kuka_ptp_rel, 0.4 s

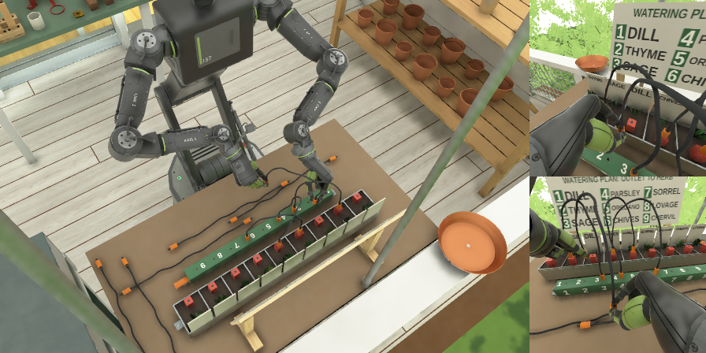R joints 72 42 -102 119 12 -62 138, 489 -65 895, 25 56 -79, 92 -40 1, 1, tips 15 36 124, 16 59 126, 7 45 63, -10 44 55, -22 42 50. L joints 72 19 -86 82 24 -69 130, 649 23 931, 40 -45 -80, -75 -66 0, 1, tips 15 -36 124, 16 -58 126, 7 -45 63, -10 -43 56, -22 -42 51. Torso joints 443. Base. Camera 1141 -536 2206, -43 31 -85, 55 83 3

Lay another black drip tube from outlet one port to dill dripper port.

R: PTP_REL {A1 0.79, A2 -2.43, A3 1.45, A4 -5.58, A5 2.96, A6 2.89, A7 -2.39}
R: GRIP(0.0)
L: PTP_REL {A1 0.78, A2 -7.31, A3 0.80, A4 -16.12, A5 2.14, A6 7.55, A7 -5.11}
L: GRIP(0.0)
